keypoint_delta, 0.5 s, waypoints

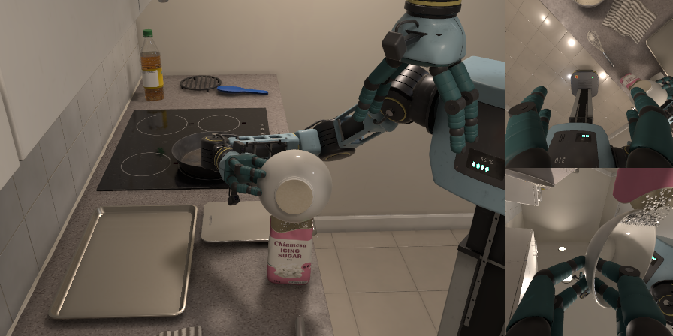R 18 493 823, 49 -15 -86, 87 20 46, 0, tips 18 -9 128, 19 5 129, -19 9 130, -19 -6 130. L 200 252 567, 0 100 0, -73 0 69, 112, tips 19 66 131, 19 -66 131, -19 -66 131, -19 66 131. Camera 733, 0 49 87, 100 1 0

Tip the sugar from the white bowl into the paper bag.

R504517511496466506496469504t500516492i500471479m500466475r500532476 L500500500501500500501500500
